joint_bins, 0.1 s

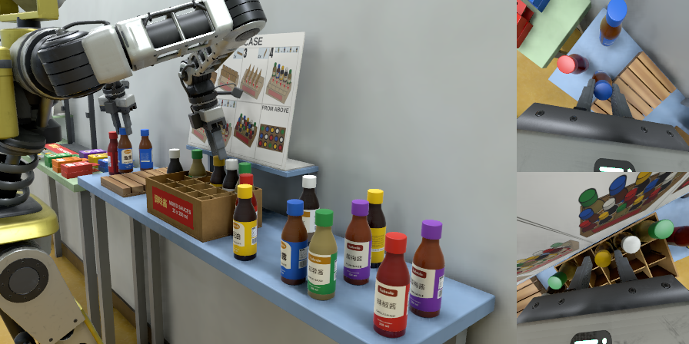R joints 110 18 -116 106 -92 69 -78, 441 -52 165, 25 -7 -96, -27 -96 0, 42. L joints 116 85 -121 104 -101 74 -131, 417 472 161, 23 13 -97, 48 -88 0, 29. Torso joints 429. Base. Camera -213 -1031 390, 61 76 -23, 78 -62 0

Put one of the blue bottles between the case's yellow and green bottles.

133 136 129 135 130 131 125 115 133 126 136 131 134 140 127 0 128 128 128 128
